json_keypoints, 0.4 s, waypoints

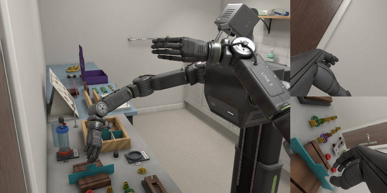R 658 -124 964, 47 3 -88, -5 100 0, 18, tips 12 24 105, 20 54 106, 5 54 105, -8 34 55, -18 33 50. L 464 146 1434, 52 -84 -15, -83 -46 -30, 81, tips 13 10 103, 18 -89 104, 3 -89 105, -11 -90 102, -24 -88 86. Base. Camera 794 810 1535, -35 -88 -32, -93 38 0
{"right": {"points": [602.4, -127.9, 1069.6, 659.4, -143.3, 963.4, 657.4, -105.7, 963.6], "thumb": [12.3, 23.9, 104.6], "index": [19.7, 54.4, 105.7], "middle": [4.8, 54.0, 104.7], "ring": [-8.1, 34.1, 55.2], "little": [-18.1, 32.9, 49.6]}, "left": {"points": [401.3, 246.7, 1452.2, 421.8, 122.6, 1418.7, 505.6, 169.0, 1449.3], "thumb": [12.6, 10.3, 103.3], "index": [17.8, -89.0, 104.3], "middle": [3.3, -89.5, 105.3], "ring": [-10.6, -90.1, 102.1], "little": [-23.7, -87.9, 85.7]}, "base": [0.0, 0.0, 0.000]}

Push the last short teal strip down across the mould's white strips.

{"right": {"points": [602.3, -127.8, 1031.2, 659.2, -143.3, 925.0, 657.2, -105.5, 925.1], "thumb": [12.3, 23.1, 104.6], "index": [19.8, 54.7, 105.6], "middle": [4.8, 53.6, 104.7], "little": [-17.9, 32.9, 49.7]}, "left": {"points": [401.1, 246.5, 1452.2, 421.6, 122.5, 1418.7, 505.5, 168.8, 1449.4]}, "base": [0.0, -0.2, 0.000]}
